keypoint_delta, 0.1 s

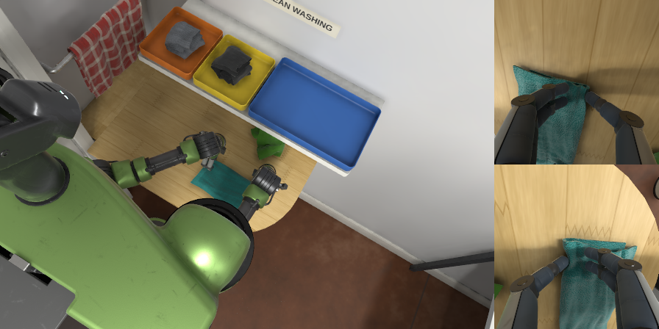R 186 1255 387, -6 99 -11, -34 -12 -93, 24, tips 0 -21 145, 12 20 146, -12 20 146. L 7 1254 498, -6 99 -10, 47 12 88, 25, tips 0 22 145, 12 -20 146, -12 -20 147. Base. Camera 1284, 11 93 36, 99 -11 0

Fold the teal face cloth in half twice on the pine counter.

R501499501508500519501503501t500495501i500505500m500505500 L501500502509500516500502500t500504500i500494501m500495500 B500500500
